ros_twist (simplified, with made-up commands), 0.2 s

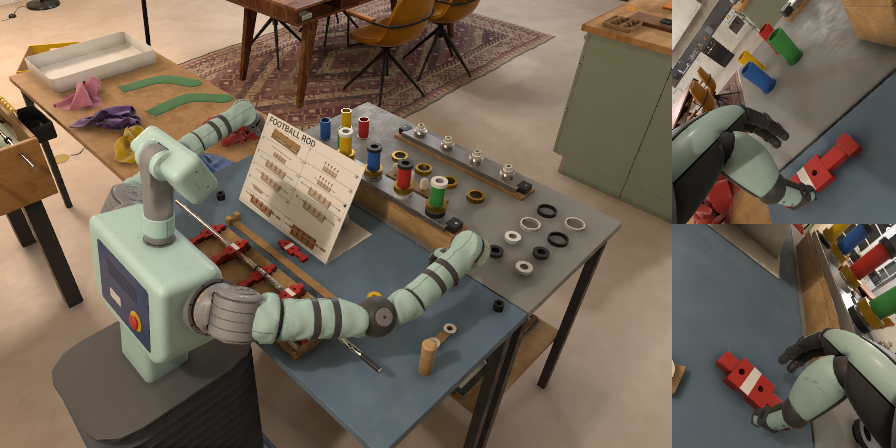R 657 -329 34, -1 1 -100, 46 89 0, 56, tips 12 5 104, 18 73 105, 3 74 105. L 712 460 49, 0 0 -100, -100 -5 0, 56, tips 12 -5 104, 18 -74 105, 4 -74 105. Base. Camera -272 -914 1089, 53 56 -64, 73 -68 0

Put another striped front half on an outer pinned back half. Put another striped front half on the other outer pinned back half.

right_twist: {linear: {x: 0.002, y: 0.000, z: -0.001}, angular: {x: 0.00, y: 0.00, z: 0.00}}
right_gripper: {position: 0.056}
right_thumb: {thumb_x: 0.000, thumb_y: 0.000, thumb_z: 0.000}
right_index: {index_x: 0.000, index_y: 0.000, index_z: 0.000}
right_middle: {middle_x: 0.000, middle_y: 0.000, middle_z: 0.000}
left_twist: {linear: {x: -0.021, y: -0.021, z: -0.055}, angular: {x: 0.00, y: 0.01, z: 0.03}}
left_gripper: {position: 0.056}
left_thumb: {thumb_x: 0.000, thumb_y: 0.000, thumb_z: 0.000}
left_index: {index_x: 0.000, index_y: 0.000, index_z: 0.000}
left_middle: {middle_x: 0.000, middle_y: 0.000, middle_z: 0.000}
cmd_vel: {linear: {x: 0.000, y: 0.000}, angular: {z: 0.00}}
